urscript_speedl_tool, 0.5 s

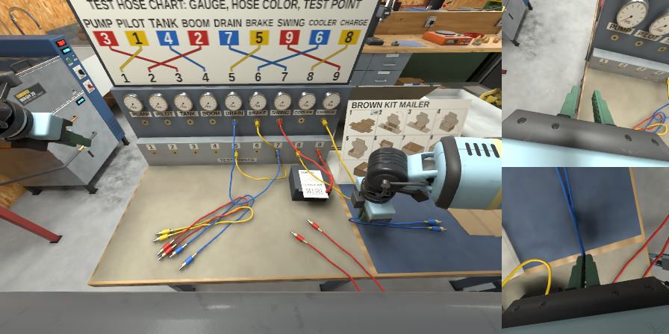R 331 485 253, 21 98 -2, -6 0 -100, 4. L -440 290 358, -1 82 57, 100 1 0, 27. Base. Head 0 47. Camera 549, 0 73 68, 100 0 0

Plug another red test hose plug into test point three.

speedl(in_tool([-0.074, 0.005, 0.060, 0.00, 0.00, 0.00]), a=5) # right
rq_move(254) # right
speedl(in_tool([0.000, 0.000, 0.000, 0.00, 0.00, 0.00]), a=5) # left
rq_move(193) # left
set_base([0.000, 0.000, 0.000])
set_head([0.00, 0.00])
